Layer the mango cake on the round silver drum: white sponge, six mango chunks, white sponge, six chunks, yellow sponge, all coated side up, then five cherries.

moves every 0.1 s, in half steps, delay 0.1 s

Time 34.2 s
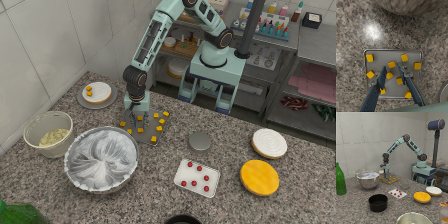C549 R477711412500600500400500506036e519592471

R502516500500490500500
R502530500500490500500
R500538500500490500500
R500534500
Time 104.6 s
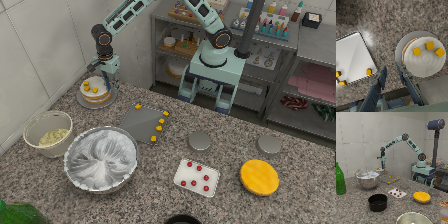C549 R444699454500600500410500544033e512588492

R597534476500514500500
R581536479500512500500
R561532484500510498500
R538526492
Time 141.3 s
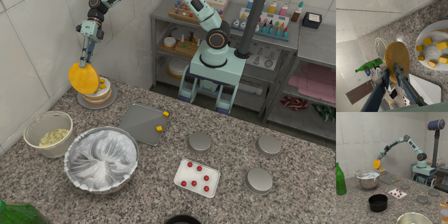C549 R414669462481558421513582556016e507593526

hold
hold
hold
hold
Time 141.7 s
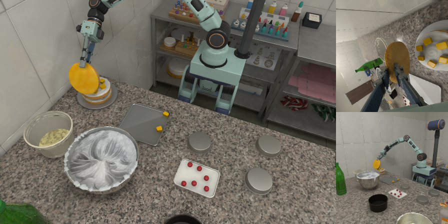C549 R414669462481558421513582556016e507593526

R500504500
R500508500
R500516500
R500522504498500500500
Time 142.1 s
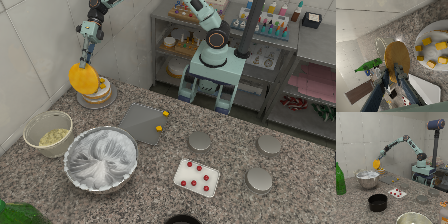C549 R414670462481558421513582556016e506594526

R501526512496500500500
R503528522494502502500
R508526532492502502500
R511524541490500503500
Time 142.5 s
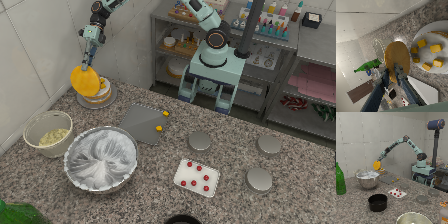C549 R414676465480555419513583554016e505596529

R513526545490498503500
R513532545490500503500
R511534541488500503500
R510538539488500503500
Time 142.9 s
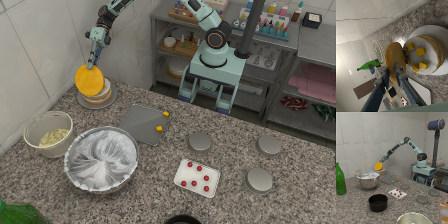C549 R417682475479548415511588547016e504600537

R508542536490500503500e493538545
R510544531490500503500
R508544528488500503500
R505542522490500501500
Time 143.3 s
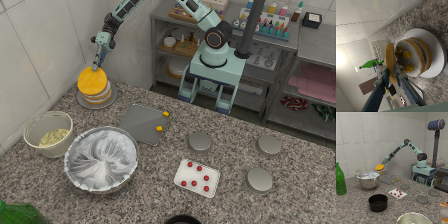C549 R418692483478540411509591539016e503608547

R505538516492500500500
R505530512494500502500
R502522508
R500514504498500500500
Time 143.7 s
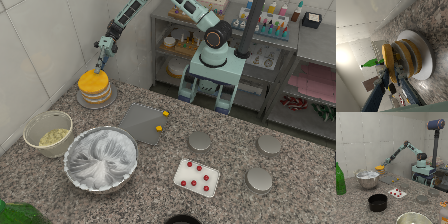C549 R419699486478535409508594534016e500616552

R500506502
hold
hold
hold
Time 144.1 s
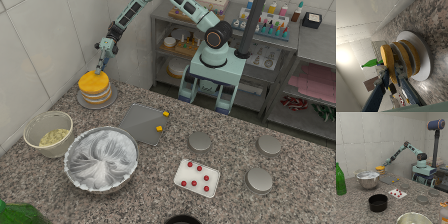C549 R419701487478534409508594533016e500618553

R500500500500500500513
hold
hold
hold
hold
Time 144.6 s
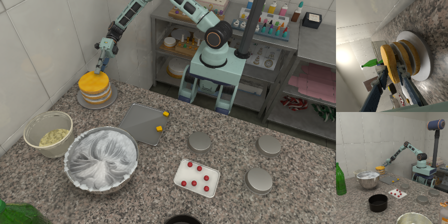C549 R419701487478534409508594533030e500618553

hold
R500500504
R503500510
R505498522502500500500
R508494536
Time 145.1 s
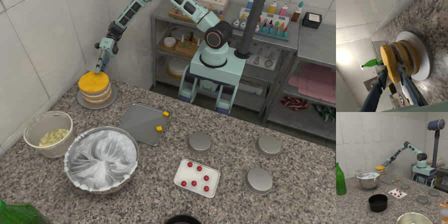C549 R419701488478534409508594533029e500618554

R516486539506498500500
R524476531510496499500
R541472508514494499500
R561478482518490501500
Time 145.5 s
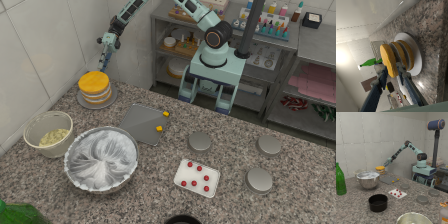C549 R423698495479538410508592538030e504613554

R578488461520488503500
R587496447518486505500
R593500440518484505503
R592500438518482505500
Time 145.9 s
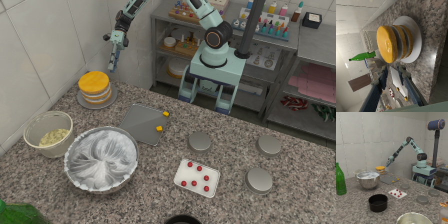C549 R439695488485550415502586550030e512598548

R592500434518482505500
R588502435518484505500
R580504431518484505500
R573504419518482505500
